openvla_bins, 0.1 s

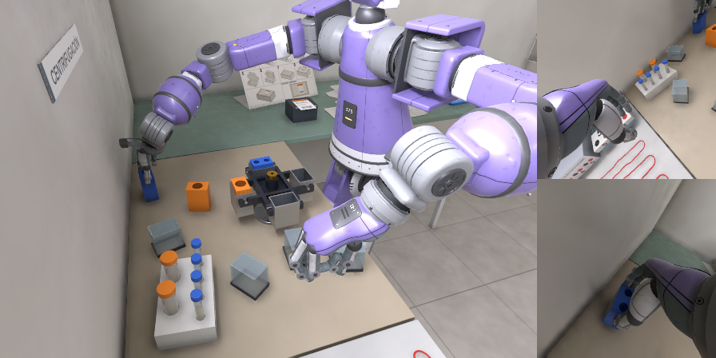R -380 -14 1037, -16 85 50, -44 -51 74, 62, tips 15 8 124, 24 85 126, 6 84 126, -10 40 66. L 86 138 516, 0 83 56, 100 -4 6, 33, tips 15 -22 124, 24 -70 125, 6 -71 125, -10 -41 66. Base. Camera 657, 0 -83 -56

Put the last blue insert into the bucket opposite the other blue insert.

128 128 128 128 128 128 120 128 127 128 128 127 128 128 129 128 128 128 128 128 128 128 128 128 128 89 128 128 128 128 128 128 128 128 128 128 128 128 128 128 128
